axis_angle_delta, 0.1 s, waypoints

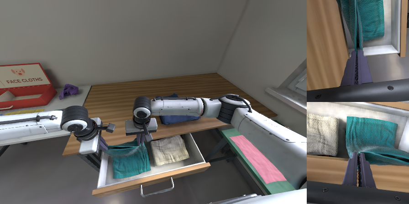R 417 -4 858, 4 11 -99, 0 99 11, 4. L 416 168 875, 12 1 -99, -99 1 -12, 3. Base. Head -12 42. Camera 152 -17 1368, 73 -15 -67, -21 -98 0

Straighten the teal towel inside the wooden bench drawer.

right position: 0.6 0.0 -0.6; rotation: 0.08 -1.00 0.02 0.3; gripper: 0.0
left position: 0.7 0.0 -0.5; rotation: -0.15 -0.99 0.02 0.4; gripper: 0.0
base: 0.0 0.0 0.0
head: 0.1 -0.1
